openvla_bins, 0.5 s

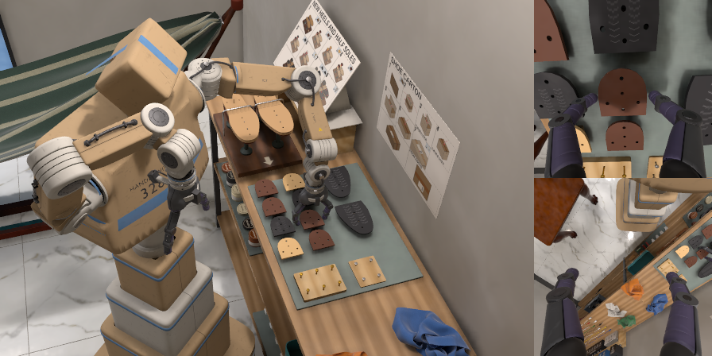R -179 109 1455, -2 70 71, 51 -61 61, 126, tips 0 -74 146, 0 74 147. L 144 133 2090, -2 70 71, 96 -20 22, 76, tips 0 47 146, 0 -46 147. Base. Camera 1619, 1 -70 -72

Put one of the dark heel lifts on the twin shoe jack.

128 128 128 128 128 128 255 128 128 128 128 128 128 128 128 128 128 128 128 141 128 126 128 128 131 128 128 128 128
